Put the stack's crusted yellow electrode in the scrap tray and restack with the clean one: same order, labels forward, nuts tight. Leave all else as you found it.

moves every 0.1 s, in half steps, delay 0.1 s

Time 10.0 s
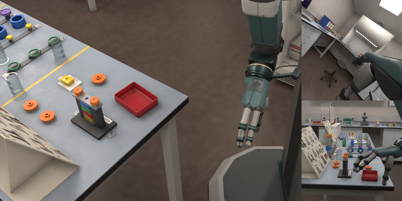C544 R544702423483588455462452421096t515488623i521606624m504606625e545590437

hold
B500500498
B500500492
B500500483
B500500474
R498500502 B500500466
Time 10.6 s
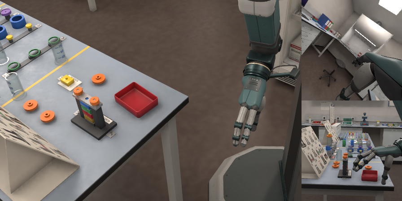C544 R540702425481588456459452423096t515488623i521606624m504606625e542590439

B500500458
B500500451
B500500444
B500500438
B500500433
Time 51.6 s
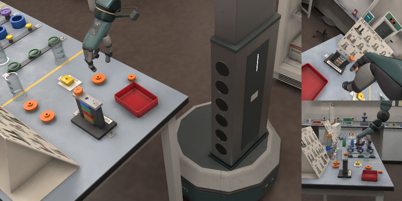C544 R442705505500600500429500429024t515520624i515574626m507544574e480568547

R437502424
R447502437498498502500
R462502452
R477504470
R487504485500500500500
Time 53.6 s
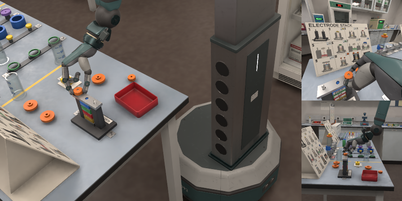C544 R427712487504578437400500494013t515527625i515566626m507544574e476591546

R500500500504498500500t503531487i505468485m500500497
R500498498520486504500t505543478i508458475
R499498494538472505500i507459476m500500497
R497496492545462508500i507458476m500500497
R499496492543458510500t505542478i508459476m500500497
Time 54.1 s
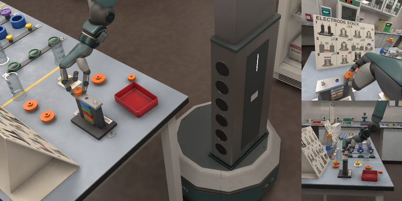C544 R427712487510590457403499476010t516529624i516563625m507544570e476587545

R501498492539456514500m500500497
R501498492535454515500
R503498492533454517500m500500497
R503498492530452519500
R505500492528450523500t501542478m500500497
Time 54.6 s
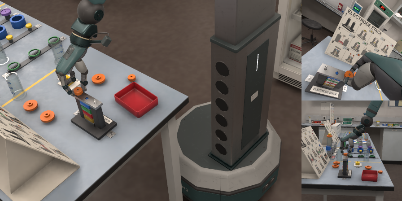C544 R427712487506600492421500439009t519529624i515563625m507544565e477585544

R507500493526450524500
R507500495524452526500
R506502497522452528500t500541478m500501499
R508502497519452532500
R508502499517454534500
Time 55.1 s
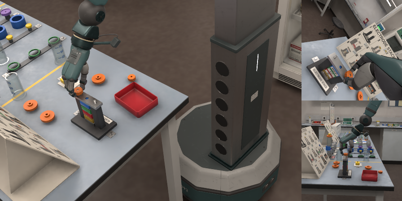C544 R427712486479597510455500410010t518530624i515563625m507545563e479585542

R508504499513456535500
R508504501513456539500
R508504503510458543500
R508506503506464543500t501532486i507467484
R504504502503476530500t500512497i502488497
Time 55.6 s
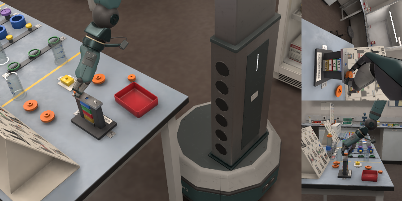C544 R428712486443582504492500400010t516529624i515563625m507545563e481587541

R502502502501490514500t500499500i500501500
R500502500500500500500t501497500i500503500
R498500500499508488500t500496500i500504500
R494496499495526467500t500494500i500506500m500498503
R492494497491544449500m500499506
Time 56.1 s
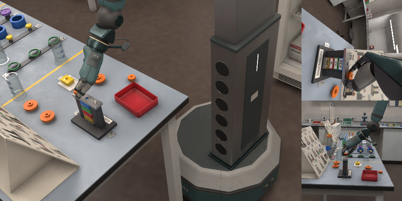C544 R428713486447585506488499401018t516524624i515569625m507545564e481587541

R490494499485558442500t499498500i500502500m499500506
R490494499481564446500m499500506
R490496501474570451500m500500505
R492498503472568457500t500501500m500500502
R496498504482544474500m500500502
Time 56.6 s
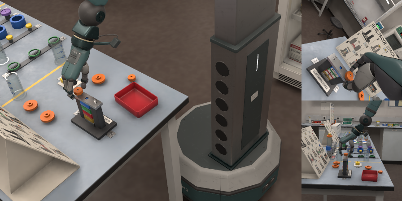C544 R427712486496600503435500424020t515522624i515571625m506544572e478586543

Rm500500502
R500500502498502500500
hold
hold
R500498500
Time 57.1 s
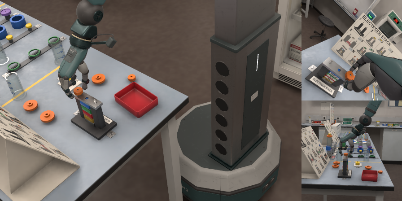C544 R427712486500600500430500429020t515523624i515571625m506544574e478586544

hold
hold
R507498509t500493500i500506500
R516496518t500492500i500508500
R522496522t500493500
R524498520
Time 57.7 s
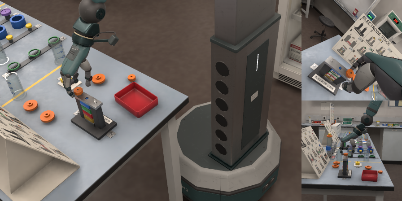C544 R429712489500600500430500429029t515517624i515578625m506544574e478584544

R530500507500498498500
R537500495i501493500
R538500497498498498500i501489500
R532500507i501487500
R512500517500500500500i500489499
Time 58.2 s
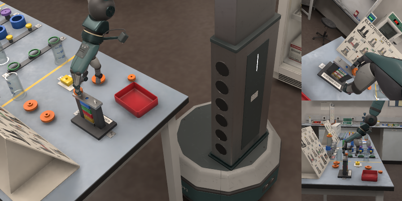C544 R438711490501600499431500428032t515514624i515578625m506544574e480580542

R492500521502502500500i500498500
R476502524i500503500
R466502525504502502500i499506500
R458502520502502502500i498510501
R455502510502504502500i497515501
